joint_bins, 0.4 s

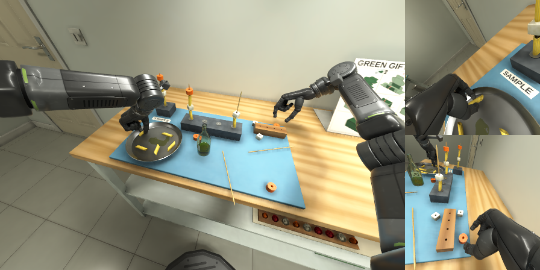R joints 94 50 -60 39 109 -95 -43, 584 -424 63, -25 28 -93, 74 67 0, 20, tips 15 23 125, 16 71 126, 7 44 74, -10 41 66, -22 39 60. L joints 126 19 -121 88 83 -89 124, 590 161 39, 3 -1 -100, -50 -87 0, 1, tips 15 -35 124, 16 -58 126, 7 -44 72, -10 -40 64, -22 -39 59. Torso joints 183. Base. Head -8 35. Camera 164 -14 408, 71 -11 -70, -14 -99 2

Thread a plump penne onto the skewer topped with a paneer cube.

128 128 128 128 128 128 128 52 128 128 128 128 128 128 128 128 128 128 128 128 128 128 128 133 129 132 126 132 122 122 0 128 128 128 128 128 128 128 128 128 128 128 128 128 128 128 128 128 128 128 128 128
